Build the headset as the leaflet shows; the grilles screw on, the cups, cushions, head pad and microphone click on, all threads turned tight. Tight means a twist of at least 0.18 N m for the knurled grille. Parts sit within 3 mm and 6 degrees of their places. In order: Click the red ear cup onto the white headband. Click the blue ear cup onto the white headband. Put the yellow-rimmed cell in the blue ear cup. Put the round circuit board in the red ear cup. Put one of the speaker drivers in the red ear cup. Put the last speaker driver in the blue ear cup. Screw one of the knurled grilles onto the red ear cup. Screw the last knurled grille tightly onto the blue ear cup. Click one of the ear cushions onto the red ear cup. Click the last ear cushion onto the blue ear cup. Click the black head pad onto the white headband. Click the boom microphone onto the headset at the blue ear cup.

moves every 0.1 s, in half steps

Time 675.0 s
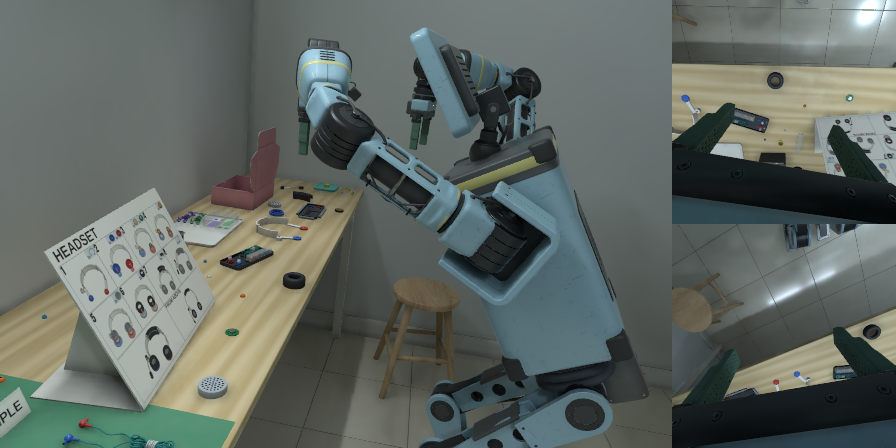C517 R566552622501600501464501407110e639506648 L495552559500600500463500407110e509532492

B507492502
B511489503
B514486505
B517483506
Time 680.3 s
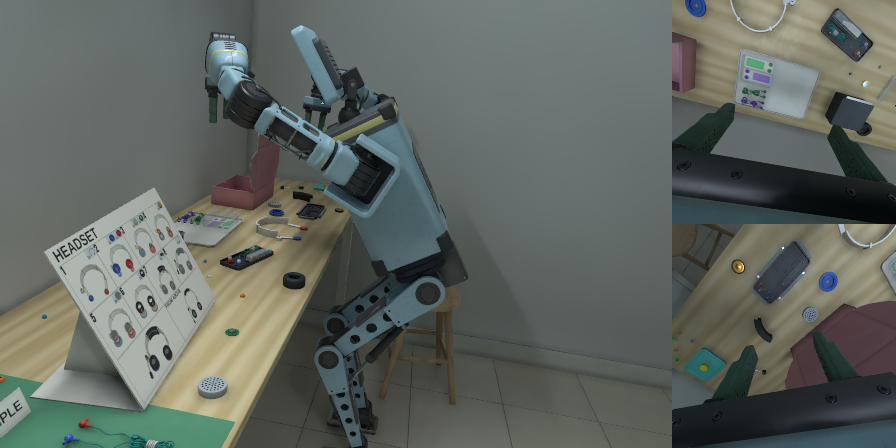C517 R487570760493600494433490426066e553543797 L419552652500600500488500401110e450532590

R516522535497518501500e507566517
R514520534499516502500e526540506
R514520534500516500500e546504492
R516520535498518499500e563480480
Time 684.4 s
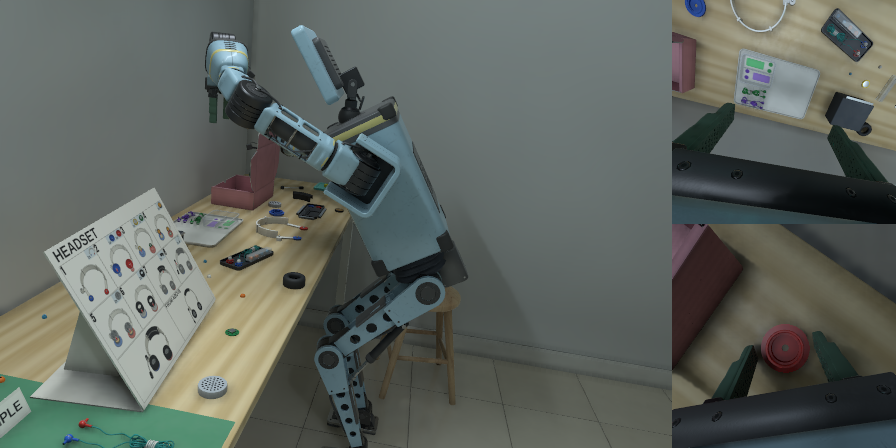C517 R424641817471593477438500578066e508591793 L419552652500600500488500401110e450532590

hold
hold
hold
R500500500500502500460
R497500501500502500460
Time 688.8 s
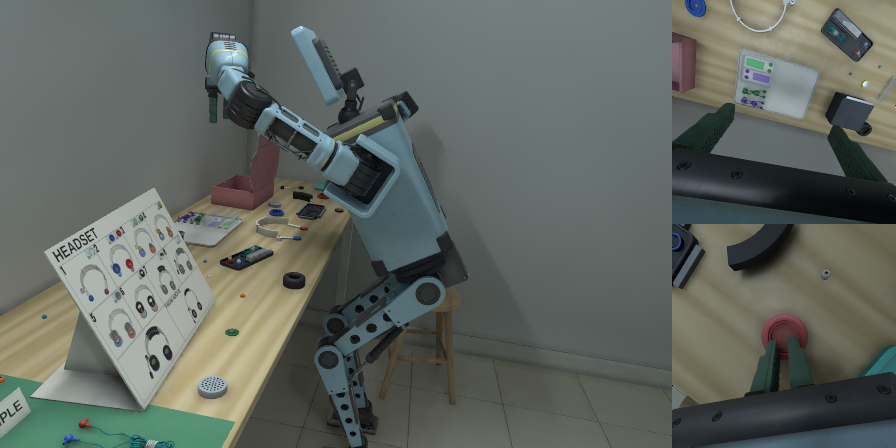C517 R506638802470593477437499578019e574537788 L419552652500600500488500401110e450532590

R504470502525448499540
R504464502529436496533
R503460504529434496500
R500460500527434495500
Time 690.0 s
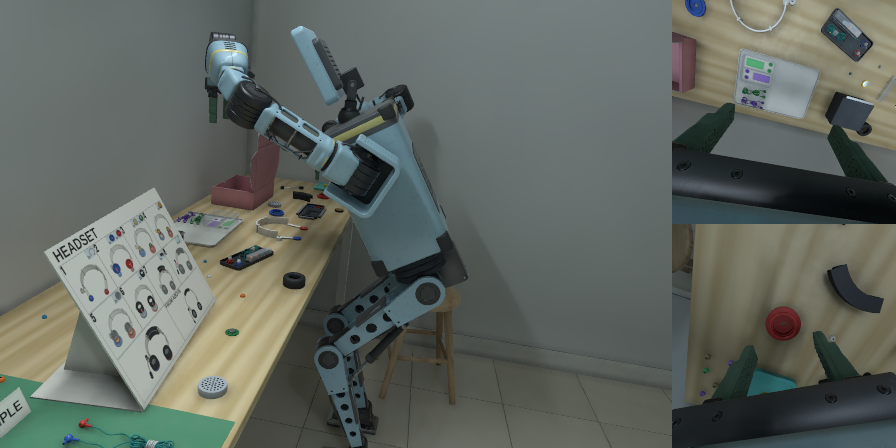C517 R503624801500600500408500460067e569531787 L419552652500600500488500401110e450532590

hold
R500504500500500500500
R500520500
R502538501
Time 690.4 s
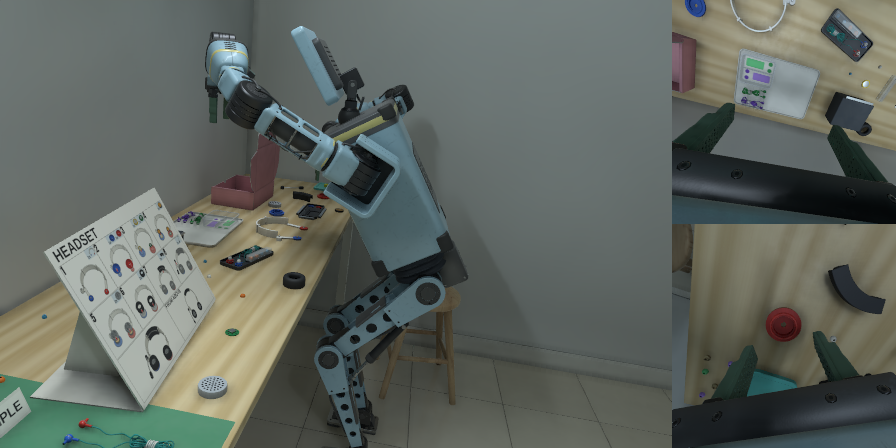C517 R504626801500600500408500460067e569532787 L419552652500600500488500401110e450532590

R502552501
R501558503
R500552500e484528519
R500542500
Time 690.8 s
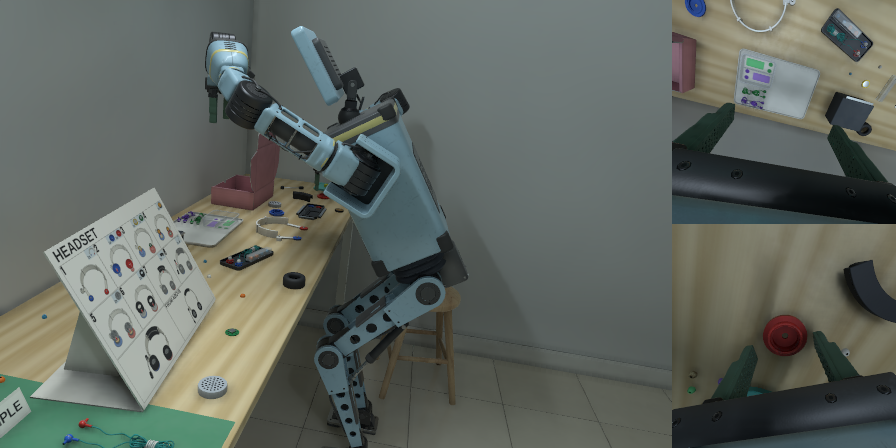C517 R504637801500600500408500460067e565537791 L419552652500600500488500401110e450532590

R498528499
R500516500
R500506500
R500502500
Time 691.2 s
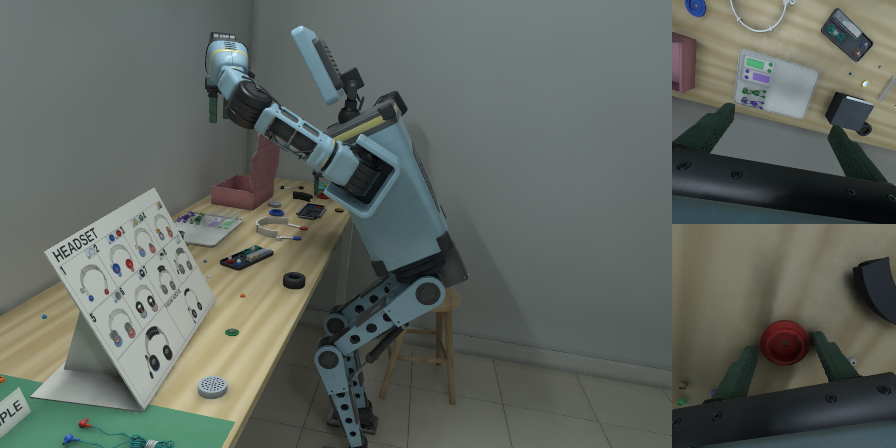C517 R504641801500600500408500460067e564539793 L419552652500600500488500401110e450532590

hold
hold
R500500500500500500460
R500500500500500500460
R500500500500500500460
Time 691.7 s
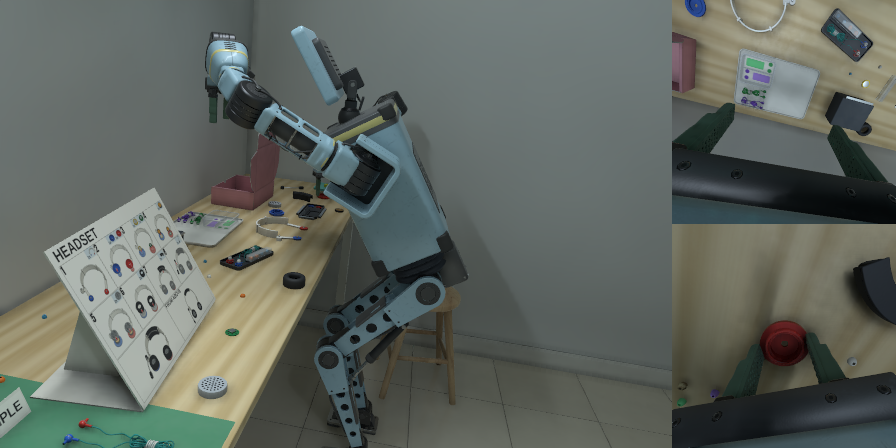C517 R504641801500600500408500460045e564539793 L419552652500600500488500401110e450532590

R500500500500500500460
R500500500500500500490
R500500500500500500490
R500488500500500500490
R500468500
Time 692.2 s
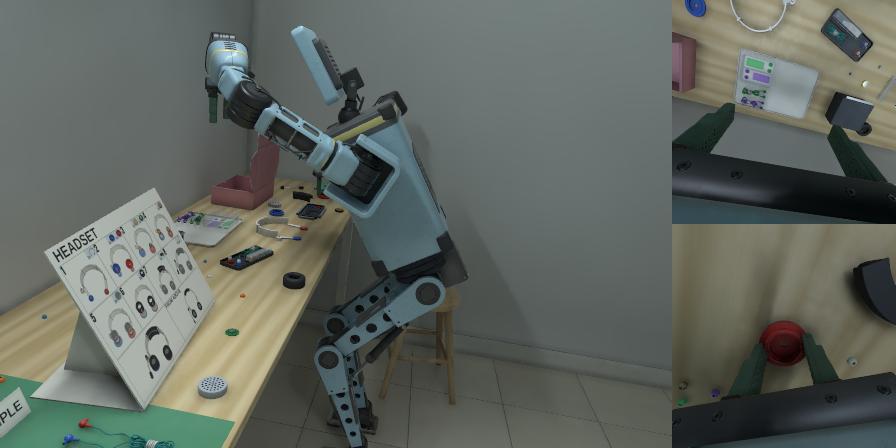C517 R504641801500600500408500460043e564538792 L419552652500600500488500401110e450532590

R496446494
R490428484500498500500
R477430466
R459448444498496499500
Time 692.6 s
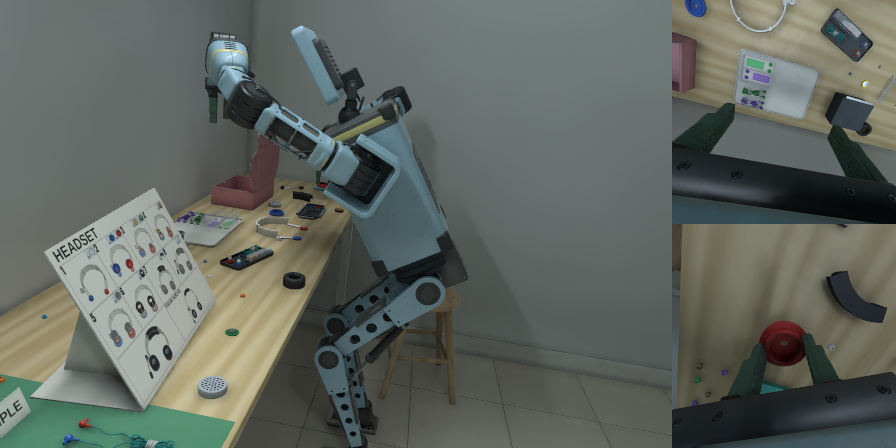C517 R501627797500600501408500460043e567533789 L419552652500600500488500401110e450532590

R448472429498496499500
R443488422
R442496420500498500500e454544535
R444500423499496502500e448562537
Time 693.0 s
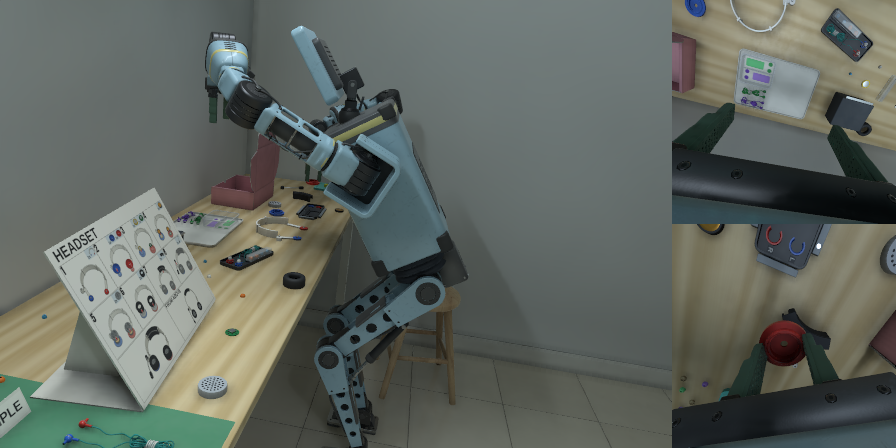C517 R489623781500600500409501458043e559538794 L419552652500600500488500401110e450532590

R453502434499496502500e450564533
R462500450
R478500469500498500500
R491500487
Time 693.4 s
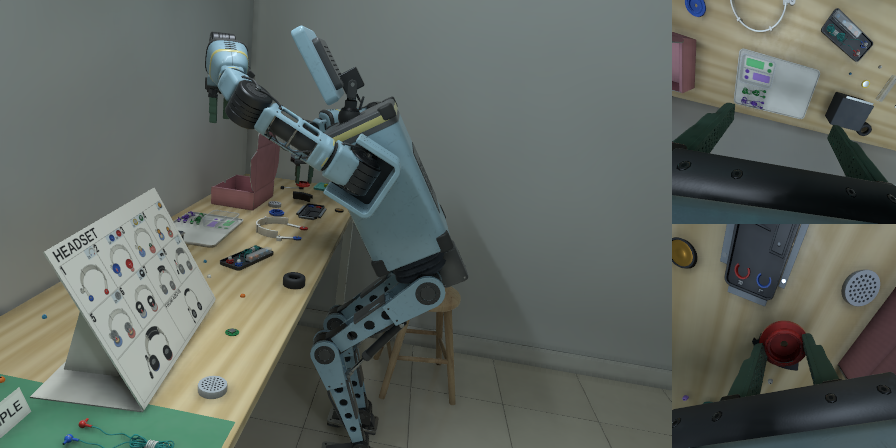C517 R481623770500600500410500456043e550551800 L419552652500600500488500401110e450532590

hold
hold
hold
B497501498
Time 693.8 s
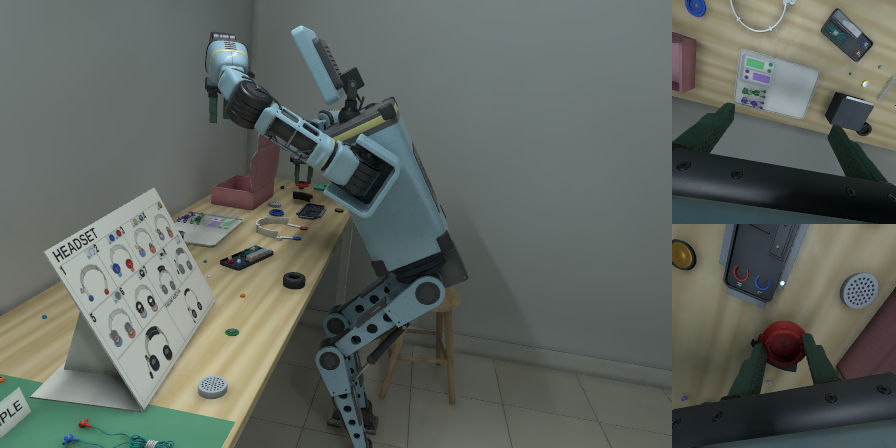C517 R481623770500600500410500456043e550551800 L419552652500600500488500401110e450532590

B488504490
B476508480
B463513469
B453517461
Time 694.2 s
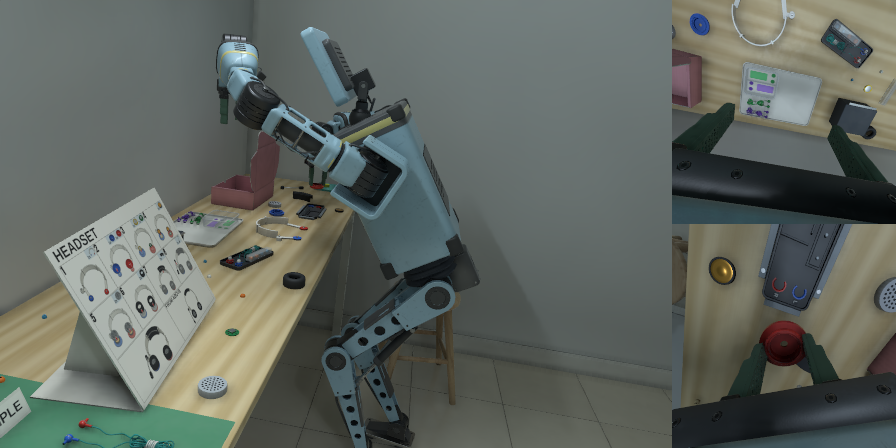C517 R500623769500600500407500462043e566551795 L430552656500600500481500402110e455532591

B446520455
B443521452
B442522451
B444521453
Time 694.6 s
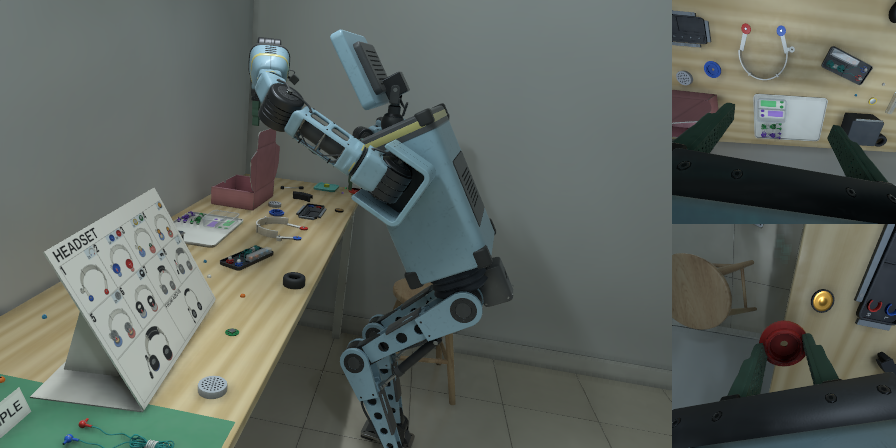C517 R540623762500600500403500476043e609551779 L455552660500600500467500406110e470532593

B449519458
B457516464
B467512472
B480507482
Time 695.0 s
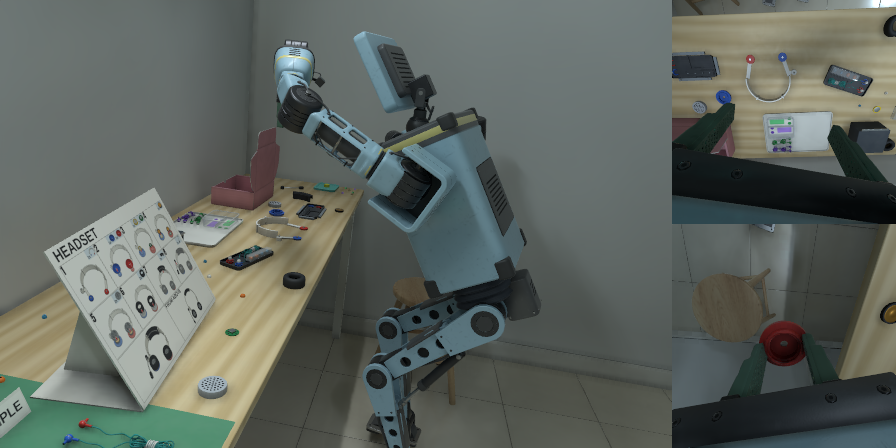C517 R568623753499600501401500486043e641551762 L473551660499600500458500409110e482532593

B492502493
hold
hold
hold
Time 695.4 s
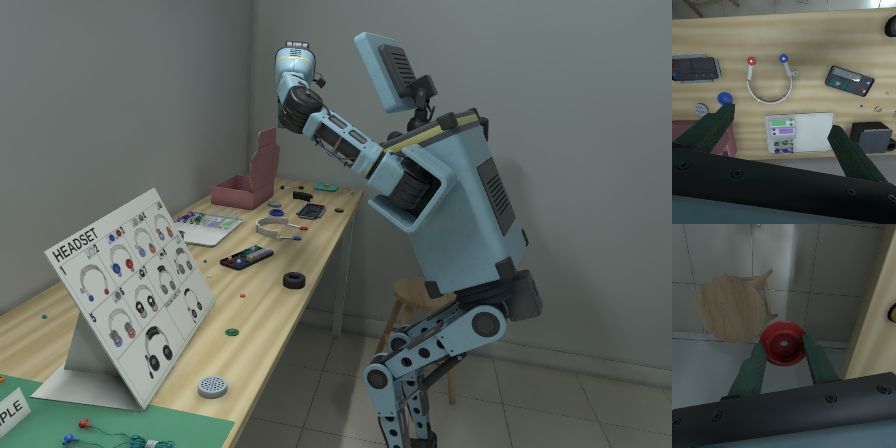C517 R568623754500600500401500486043e644551760 L473552661500600500457500410110e483532593

hold
hold
hold
hold
R482500487
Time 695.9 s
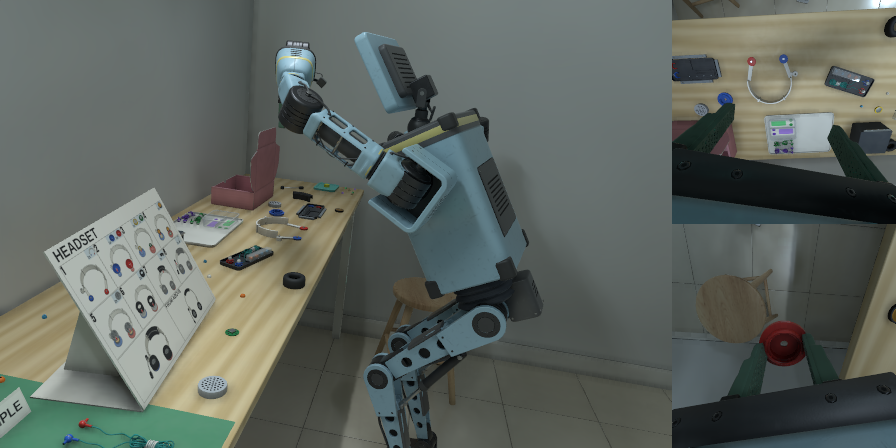C517 R569623754500600500401500486043e644551760 L473552661500600500457500410110e483532593

R463500471
R455502464
R454500466e436658522
R451500464e422636513
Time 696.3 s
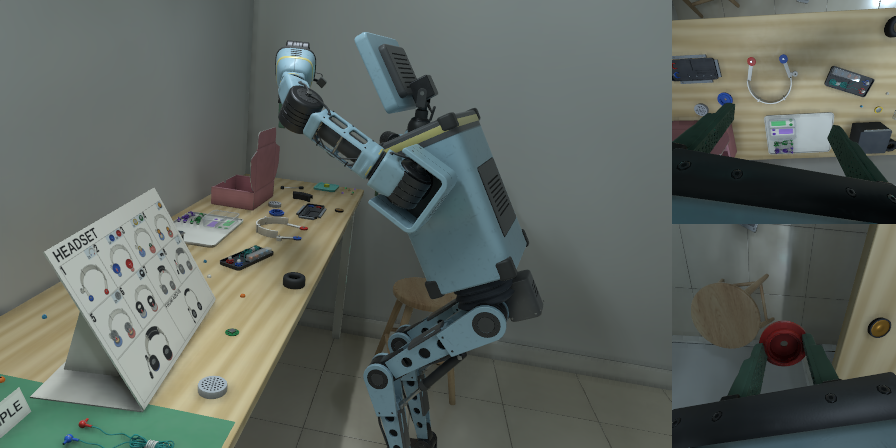C517 R560623747500600500401500486043e634577766 L473552661500600500457500410110e483532593

R440500454500500500500e401600506
R426500443e382570504
R416500436e375540500
R414500435e379514496
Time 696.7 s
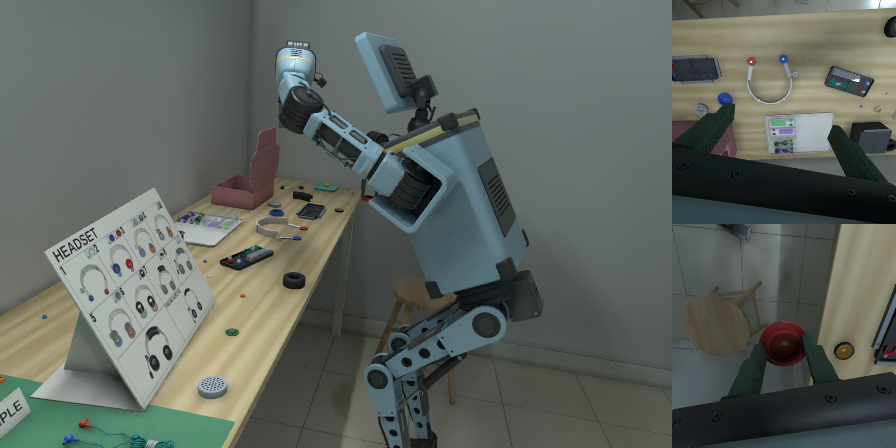C517 R545623735500600500401500486043e610593767 L473552661500600500457500410110e483532593

R416498436e387494493
R416498436e392482489
R416500436e398472485
R416500436e400466477
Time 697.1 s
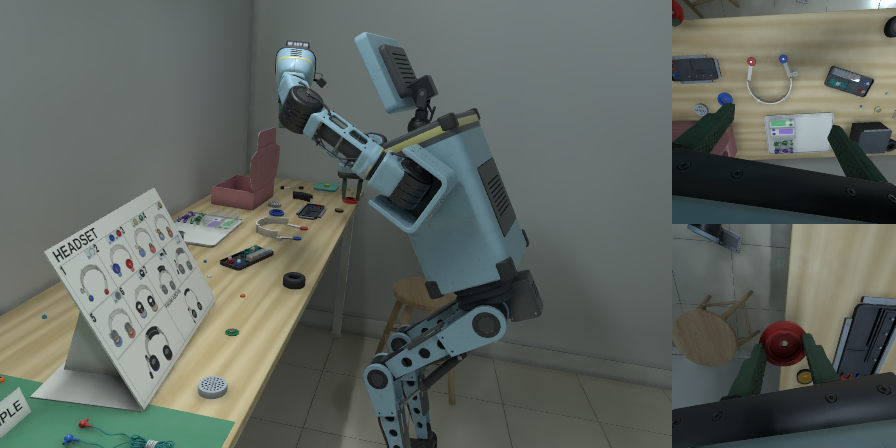C517 R526623722500600500401500486043e586590764 L473552661500600500457500410110e483532593

R417500434e404456472
R417500434e406458464
R415500437e410474455
R417502438e415492446
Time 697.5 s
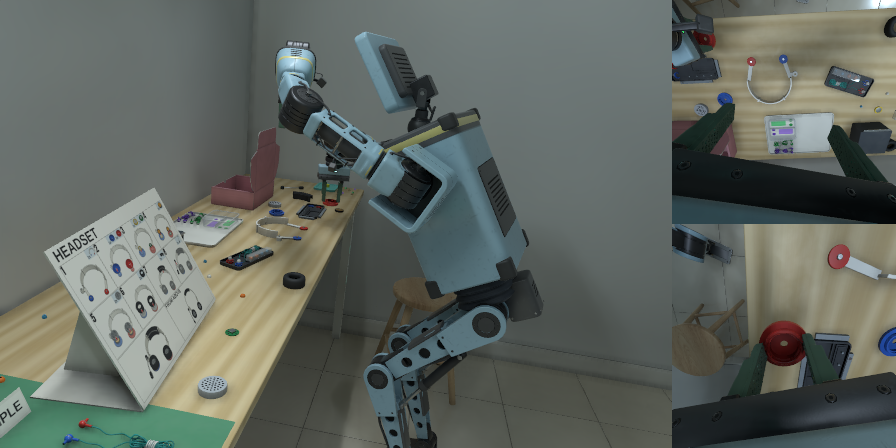C517 R508623708500600501401500486043e565582757 L473552661500600500457500410110e483532593

R419510437e420504440
R423518439e429506440
R437524451
R454526466
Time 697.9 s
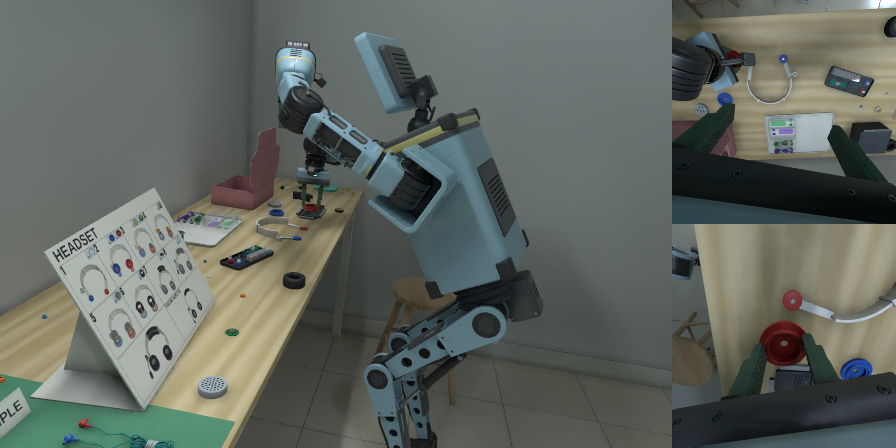C517 R491627696500600501401500486043e550583744 L473552661500600500457500410110e483532593

R476518481
R490508493
hold
R502500501498498499500
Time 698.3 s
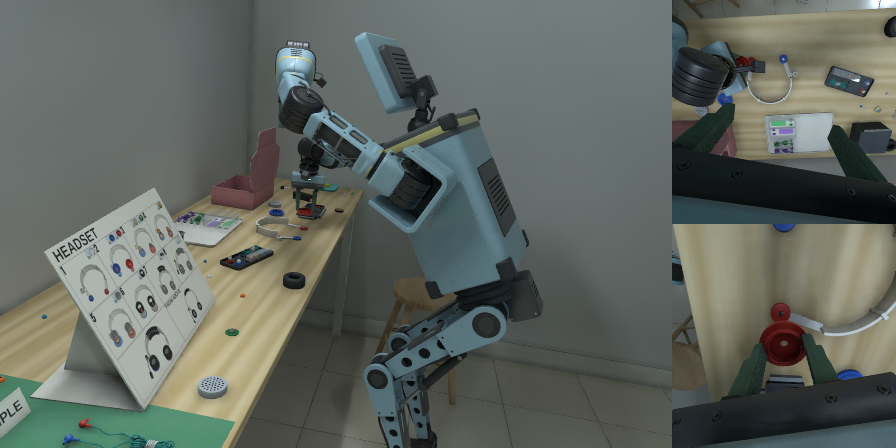C517 R488629693499600500401500486043e547584741 L473552661500600500457500410110e483532593

hold
R500500500500500500500
hold
hold
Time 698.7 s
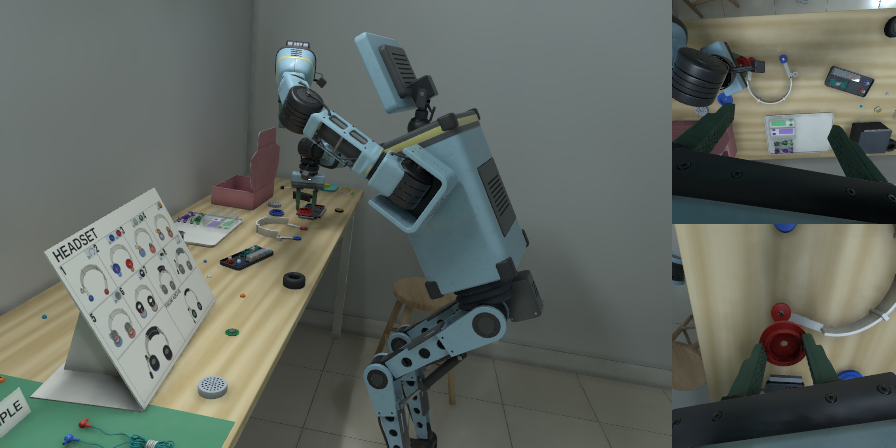C517 R488629693500600500401500486043e547584741 L473552661500600500457500410110e483532593

R500512491
R502526479
R503536472
R503538477
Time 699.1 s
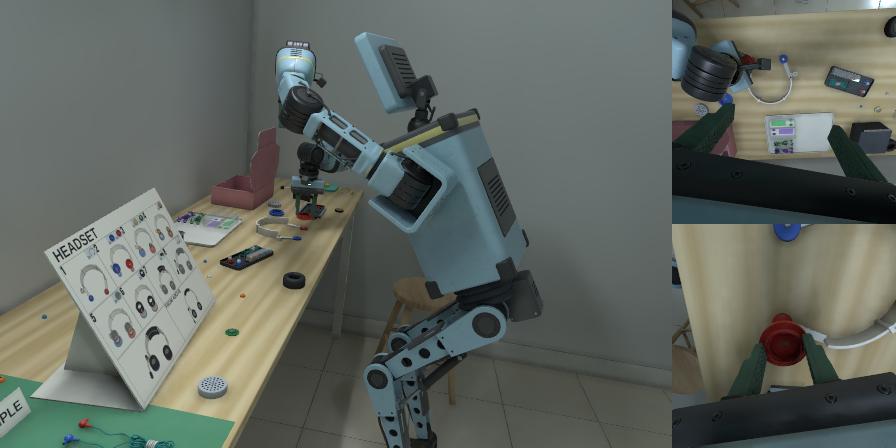C517 R488634690500600500401500486043e546587740 L473552661500600500457500410110e483532593

R501536485
R501528494
R501520498
R500512500
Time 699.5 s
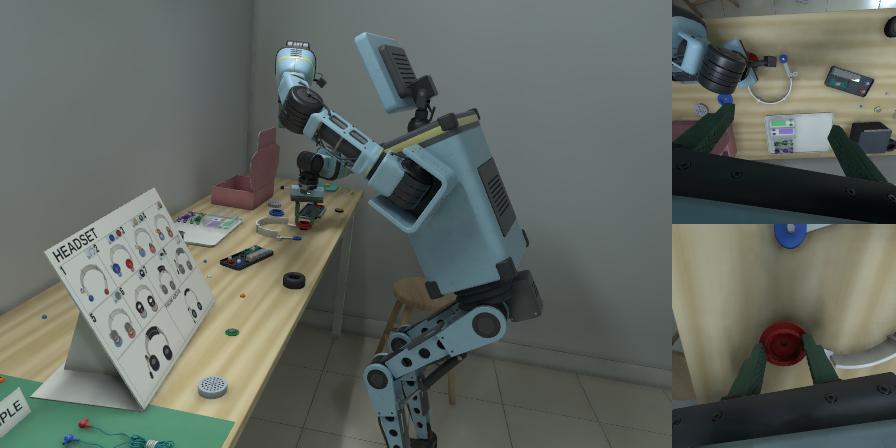C517 R489640687500600500401500486043e546591738 L473552661500600500457500410110e483532593

R500510500
R500516500
R500524500
R500534500
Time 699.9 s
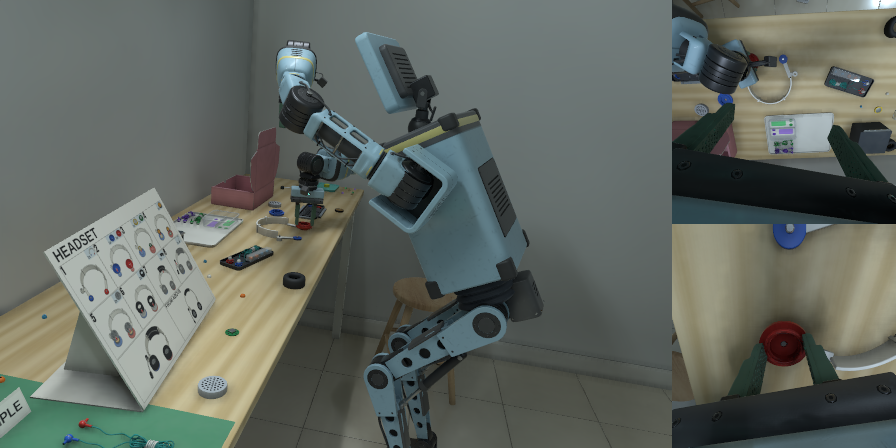C517 R489641687499600500401499486043e546591738 L474551661499600500457500410110e483532593

R498534499
hold
R500534500
hold
hold
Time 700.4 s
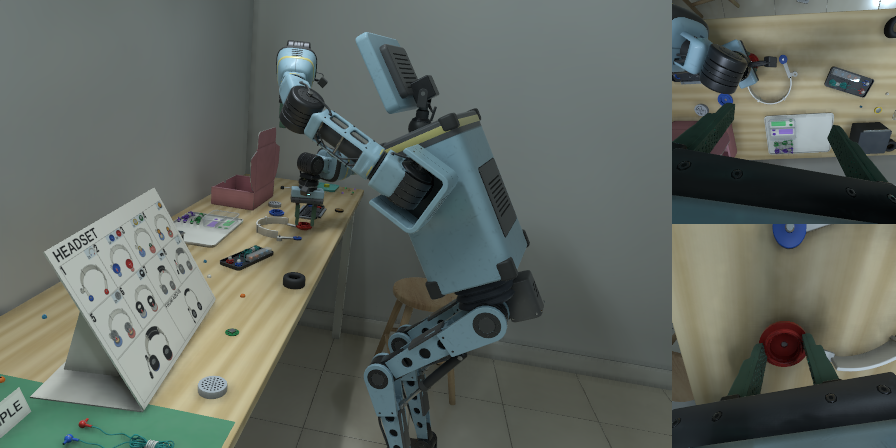C517 R489641687499600500401499486043e546591738 L474551661499600500457500410110e483532593

R498524499
R498510499e500496500
R498500499
R500492500
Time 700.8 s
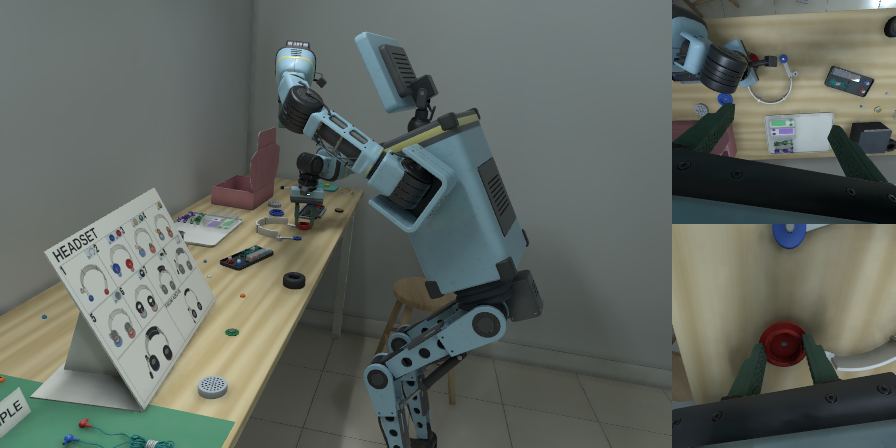C517 R488641687499600500401500486043e546590738 L473552661500600500457500410110e483532593

R500490500
R500492500
hold
hold
R499504502
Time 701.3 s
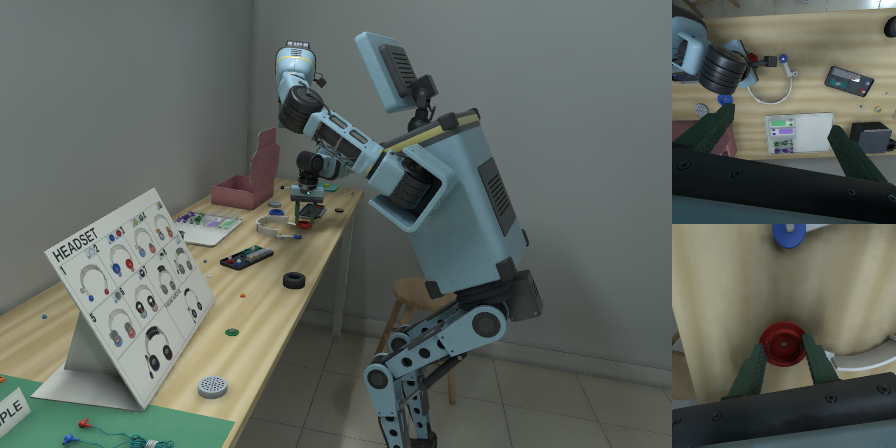C517 R489640687500600500401500486043e546590738 L473552661500600500457500410110e483532593

R500508500
R500508500
hold
hold
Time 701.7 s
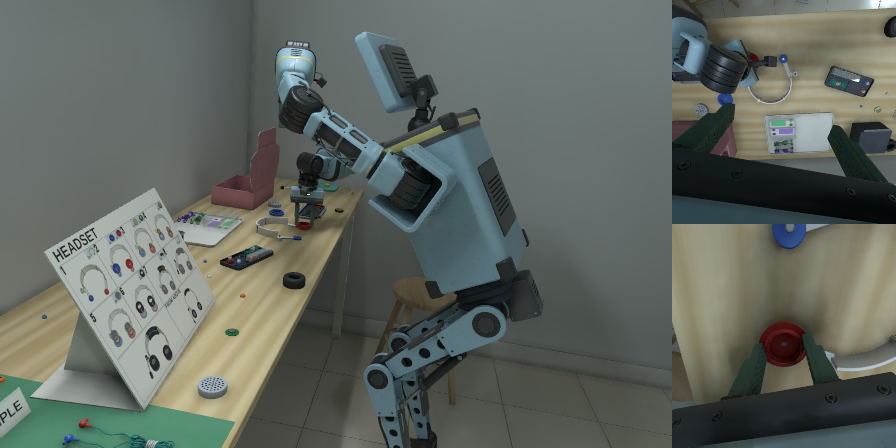C517 R488641687499600500401500486043e546590738 L473552661500600500457500410110e483532593

R500500500501500498521
hold
hold
hold
